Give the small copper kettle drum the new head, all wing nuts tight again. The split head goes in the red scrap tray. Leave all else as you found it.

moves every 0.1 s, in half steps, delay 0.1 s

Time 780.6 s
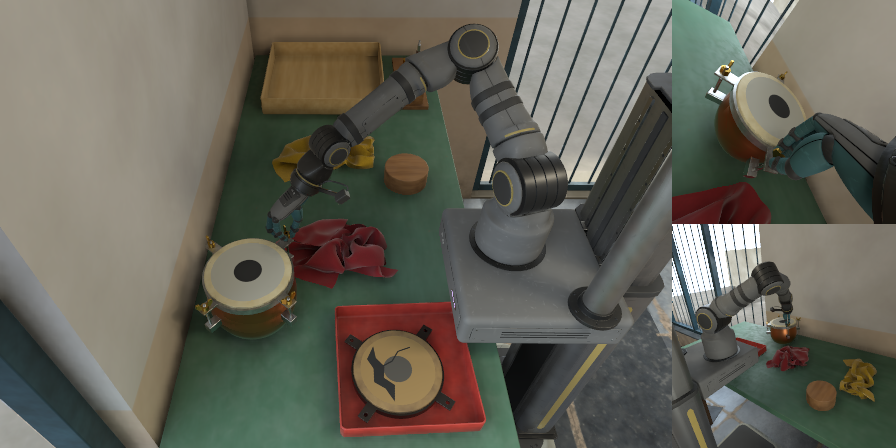C546 R476695430500600501410500457004t513531604i517546605m503549604e565616471

R496500501t498510497m501494498
R494500499
R497498497
R501500496
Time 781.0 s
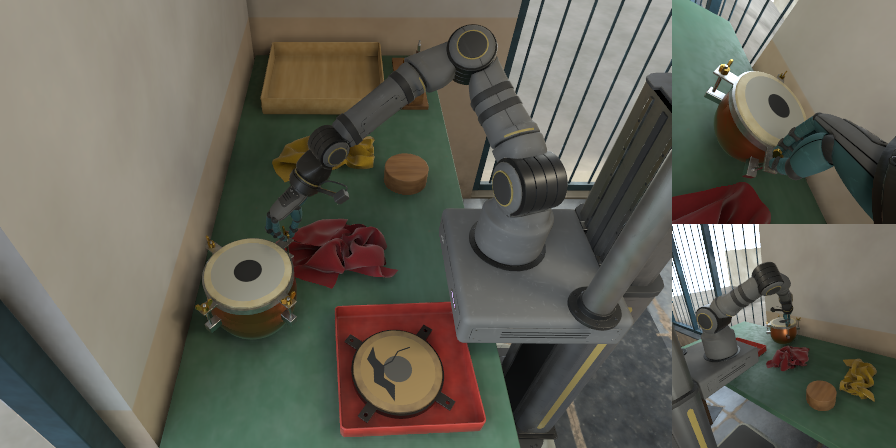C546 R475695430500600501410500457005t513530605i517546605m503549605e564616471

R505500497
Re505504505
R506500499
R506500501
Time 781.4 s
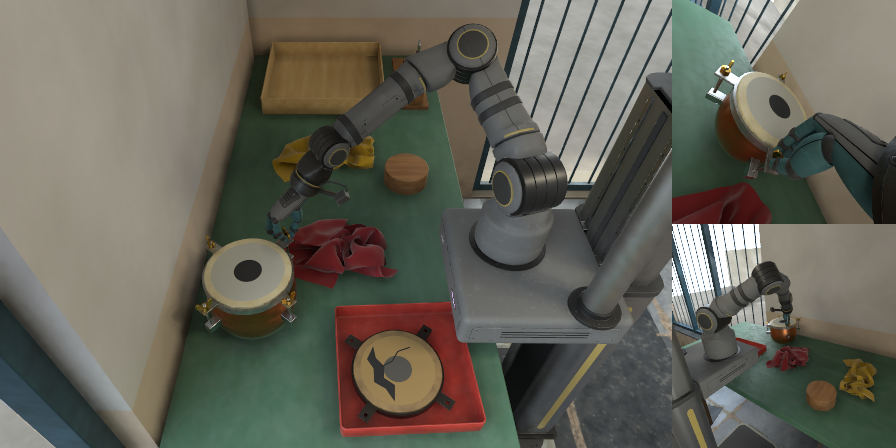C546 R476695430500600501410500457005t512531605i517546605m503550605e564616471

R505500503
R503500505
R501500506
R498500508
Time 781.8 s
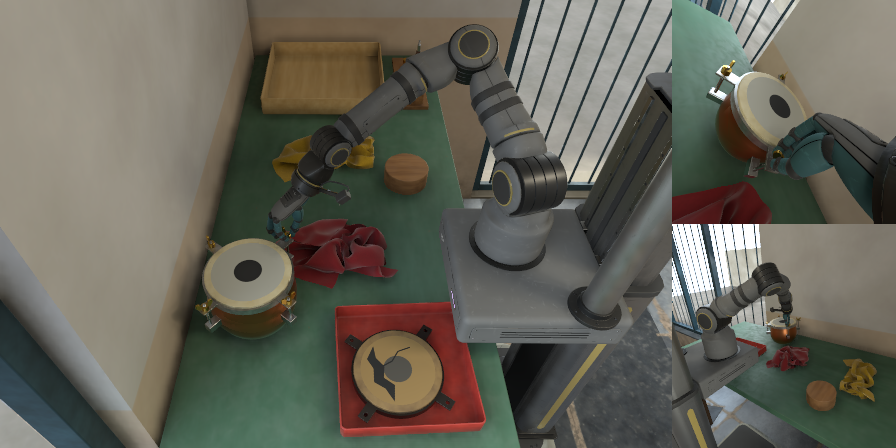C546 R476695430499600500410500457004t511531604i517546605m503551606e565617472

Rt501509497i500497499m500491496
R497500505
R495500503
R494502501
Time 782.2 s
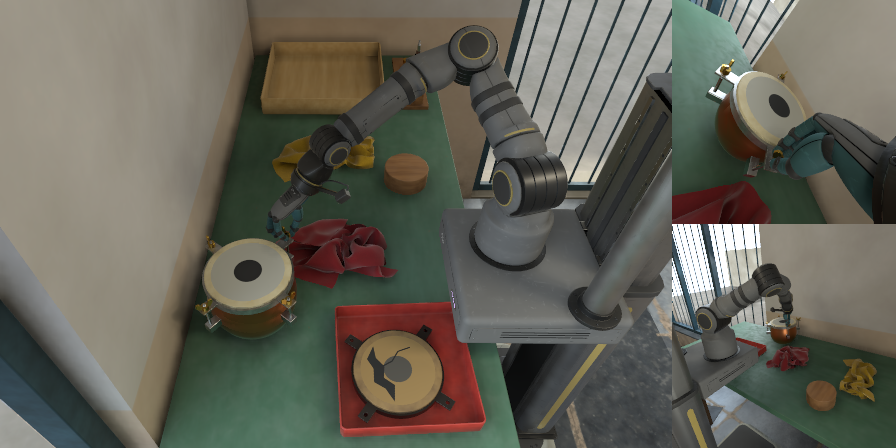C546 R476695430500600500410500457004t512531605i517546605m503551606e565617472

hold
R498502500
R502502500
hold
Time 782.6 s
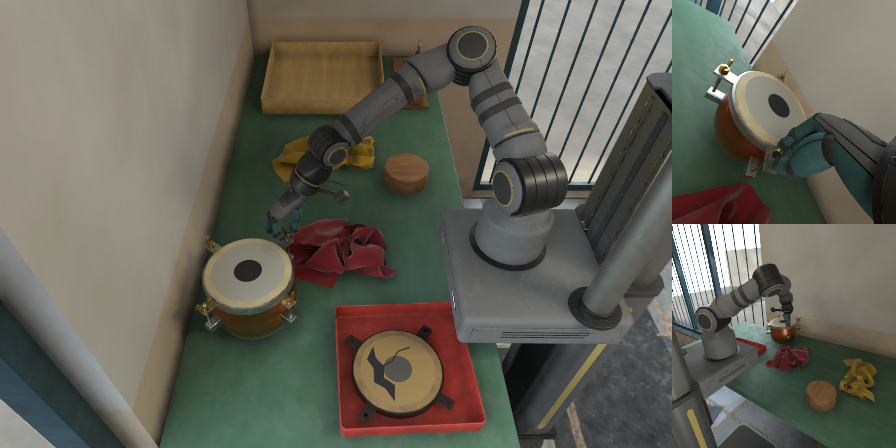C546 R476695430500600500410500457004t513531605i517546605m503549605e564617472

R502500500
hold
hold
R502502500t499507498i500499500m501496498
R502504500
